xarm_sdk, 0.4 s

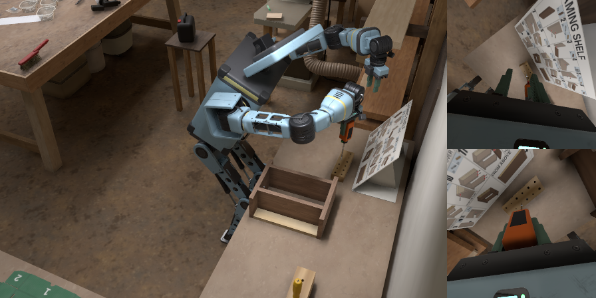R 528 -12 1006, 0 -1 -100, -51 -86 0, 42. L 586 153 1146, 1 0 -100, 70 -71 1, 38. Base. Camera 706 -1589 2312, -33 66 -68, 91 41 -5
right.set_servo_cartesian([527.8, -12.3, 1006.1, 179.9, -0.4, -30.5])
right.set_gripper_position(323)
left.set_servo_cartesian([585.6, 153.1, 1145.9, 179.4, -0.2, 44.7])
left.set_gripper_position(293)
base.move(0.0, 0.0, 0.0)

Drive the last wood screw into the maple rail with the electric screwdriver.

right.set_servo_cartesian([527.5, -11.8, 1037.6, 179.9, -0.4, -30.5])
right.set_gripper_position(249)
left.set_servo_cartesian([585.5, 153.2, 1145.8, 179.5, -0.2, 44.7])
base.move(-0.1, -0.2, 0.0)
